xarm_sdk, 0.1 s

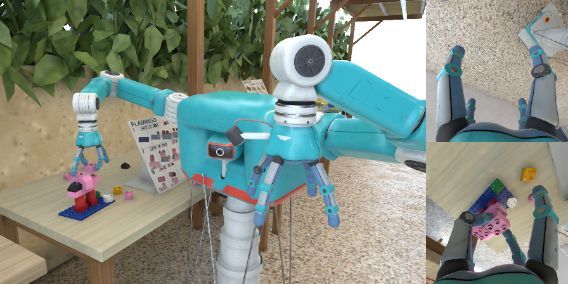R 381 -344 138, 0 0 -100, -40 92 0, 25, tips 0 -18 122, 77 0 121, 0 20 122, -77 0 121. L 403 431 274, 0 0 -100, 0 -100 0, 126, tips 0 73 123, 73 0 123, 0 -73 123, -73 0 123. Base. Camera 811 675 482, -68 -69 -24, -71 70 1
right.set_servo_cartesian([381.2, -344.1, 138.3, 179.9, -0.1, -156.5])
right.set_gripper_position(169)
right.move_thumb(0.0, -18.5, 121.9)
right.move_index(76.9, 0.0, 121.3)
right.move_middle(0.0, 20.0, 122.0)
right.move_ring(-77.2, 0.0, 121.0)
left.set_servo_cartesian([403.3, 431.4, 273.7, -180.0, 0.2, -0.1])
left.set_gripper_position(850)
left.move_thumb(0.0, 72.7, 123.1)
left.move_index(72.8, 0.0, 123.1)
left.move_middle(0.0, -72.8, 123.1)
left.move_ring(-72.8, 0.0, 123.1)
base.move(0.0, 0.0, 0.0)

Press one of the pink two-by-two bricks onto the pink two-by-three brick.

right.set_servo_cartesian([381.9, -344.1, 128.0, 180.0, -0.2, -156.4])
right.set_gripper_position(68)
right.move_thumb(0.0, 4.4, 107.4)
right.move_index(76.5, 0.0, 121.8)
right.move_middle(0.0, -13.9, 99.1)
right.move_ring(-76.2, 0.0, 121.7)
left.set_servo_cartesian([403.3, 431.5, 273.6, -180.0, 0.2, -0.1])
base.move(0.2, 0.0, 0.0)
